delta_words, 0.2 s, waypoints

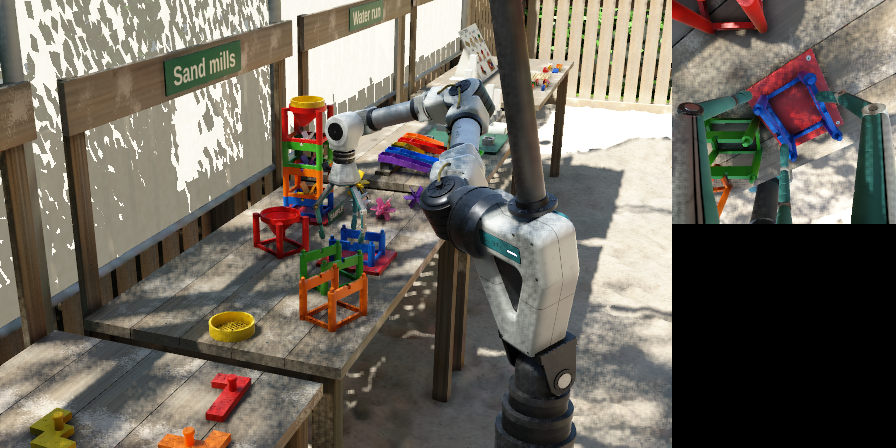R 26 821 2188, 2 100 0, 99 -2 14, 109, tips 0 -61 200, 51 30 198, -53 32 198. Base. Camera 903, 0 34 94, 100 0 0

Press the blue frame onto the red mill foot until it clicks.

R up 4 near 1 tipleft 1 close 1t500500500i501500502m501498503 B500500500
